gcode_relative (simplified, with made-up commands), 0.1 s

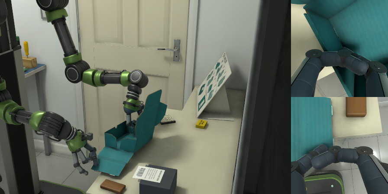R 496 -248 818, 52 -5 -85, -4 -100 4, 18, tips 0 -30 143, 12 -22 98, -12 30 146. L 567 100 820, 31 -9 -95, -58 -81 -11, 0, tips 0 8 141, 12 21 94, -12 -9 148. Base. Camera 1026 -1196 1563, -29 88 -39, 95 32 1

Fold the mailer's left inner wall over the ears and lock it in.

T1 G91 G1 X-2.0 Y1.4 Z-19.1 A-0.2 B-4.0 C0.5 S16.8
T1 M100 (thumb) 0.0 1.0 0.0
T2 G91 G1 X-0.1 Y-0.4 Z-6.2
